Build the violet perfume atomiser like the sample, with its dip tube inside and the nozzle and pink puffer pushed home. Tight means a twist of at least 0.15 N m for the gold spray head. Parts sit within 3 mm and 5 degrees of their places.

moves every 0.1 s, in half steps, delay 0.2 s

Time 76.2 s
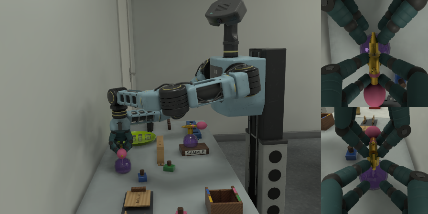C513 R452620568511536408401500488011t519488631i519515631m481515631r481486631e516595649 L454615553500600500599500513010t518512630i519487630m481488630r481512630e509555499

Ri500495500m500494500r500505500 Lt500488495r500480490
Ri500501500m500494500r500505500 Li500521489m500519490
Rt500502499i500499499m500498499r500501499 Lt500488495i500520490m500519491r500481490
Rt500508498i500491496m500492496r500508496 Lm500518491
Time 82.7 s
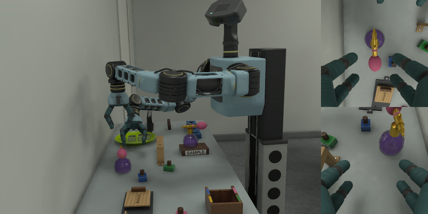C513 R464618586505565424400497492071t518456631i519544631m481544631r481456631e524592671 L455589553500600500599500512049t518533631i519468631m481468631r481533631e508544499

done
